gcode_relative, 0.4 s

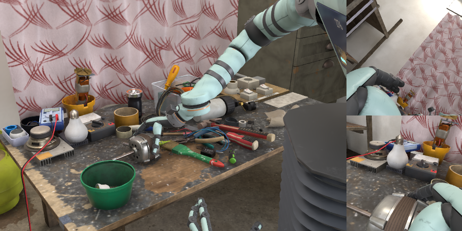R 599 -324 43, 39 46 -80, 76 -65 0, 81, tips 12 -11 103, 18 89 104, 3 90 105. L 360 122 163, -14 -98 12, -96 10 -27, 81, tips 13 10 103, 18 -89 104, 3 -89 105. Camera 384 619 550, 12 -91 -39, -99 -13 0

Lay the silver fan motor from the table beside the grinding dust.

T1 G91 G1 X2.2 Y1.6 Z-3.8 A0.0 B0.0 C0.0 S80.5
